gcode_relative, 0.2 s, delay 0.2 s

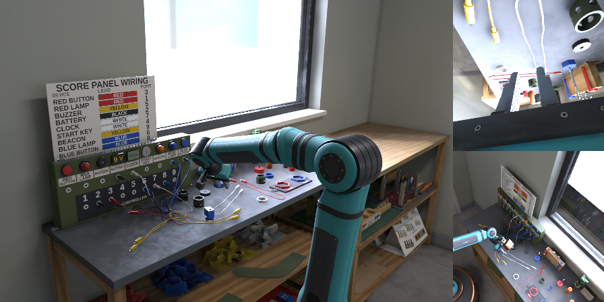R 604 -111 963, 32 -58 -75, 88 48 1, 25. Camera -524 739 1508, 76 -58 -28, -61 -80 1

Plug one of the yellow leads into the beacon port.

G91 G1 X-8.0 Y-1.5 Z-17.0 A-1.6 B-0.1 C-5.4 S24.6
